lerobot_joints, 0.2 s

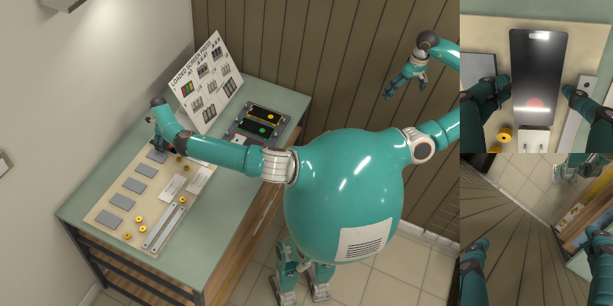R joints -19 110 64 122 -55 106 137, 267 -350 1153, 0 0 -100, 0 100 0, 126, tips 0 -75 146, 12 74 147, -12 74 147. L joints 63 69 -61 49 -88 77 -50, 510 562 822, -1 -1 -100, 76 -66 0, 70, tips 0 44 145, 12 -43 146, -12 -43 146. Torso joints 472. Base. Camera -711 571 2262, 60 -15 -79, -23 -97 0
{"right_j1.pos": -19.1, "right_j2.pos": 109.5, "right_j3.pos": 64.4, "right_j4.pos": 121.8, "right_j5.pos": -55.3, "right_j6.pos": 105.8, "right_j7.pos": 137.1, "right_grip.pos": 100, "right_thumb_x.pos": 0.0, "right_thumb_y.pos": -74.9, "right_thumb_z.pos": 145.6, "right_index_x.pos": 11.5, "right_index_y.pos": 73.6, "right_index_z.pos": 146.7, "right_middle_x.pos": -11.5, "right_middle_y.pos": 73.6, "right_middle_z.pos": 146.7, "left_j1.pos": 63.1, "left_j2.pos": 69.4, "left_j3.pos": -60.6, "left_j4.pos": 48.6, "left_j5.pos": -87.6, "left_j6.pos": 76.9, "left_j7.pos": -49.5, "left_grip.pos": 56, "left_thumb_x.pos": 0.0, "left_thumb_y.pos": 44.1, "left_thumb_z.pos": 145.3, "left_index_x.pos": 11.5, "left_index_y.pos": -43.3, "left_index_z.pos": 146.2, "left_middle_x.pos": -11.5, "left_middle_y.pos": -43.0, "left_middle_z.pos": 146.4, "t1.pos": 472.2, "forward.pos": 0.0, "left.pos": 0.0, "turn_left.pos": 0.0}

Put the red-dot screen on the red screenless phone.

{"right_j1.pos": -19.2, "right_j2.pos": 109.6, "right_j3.pos": 64.4, "right_j4.pos": 121.7, "right_j5.pos": -55.2, "right_j6.pos": 105.8, "right_j7.pos": 137.1, "right_grip.pos": 100, "right_thumb_x.pos": 0.0, "right_thumb_y.pos": -74.9, "right_thumb_z.pos": 145.6, "right_index_x.pos": 11.5, "right_index_y.pos": 73.6, "right_index_z.pos": 146.8, "right_middle_x.pos": -11.5, "right_middle_y.pos": 73.6, "right_middle_z.pos": 146.8, "left_j1.pos": 63.0, "left_j2.pos": 69.3, "left_j3.pos": -60.6, "left_j4.pos": 48.3, "left_j5.pos": -87.5, "left_j6.pos": 76.7, "left_j7.pos": -49.8, "left_grip.pos": 51, "left_thumb_x.pos": 0.0, "left_thumb_y.pos": 40.1, "left_thumb_z.pos": 145.3, "left_index_x.pos": 11.5, "left_index_y.pos": -38.2, "left_index_z.pos": 146.1, "left_middle_x.pos": -11.5, "left_middle_y.pos": -38.9, "left_middle_z.pos": 146.4, "t1.pos": 472.1, "forward.pos": 0.0, "left.pos": -0.1, "turn_left.pos": 0.0}
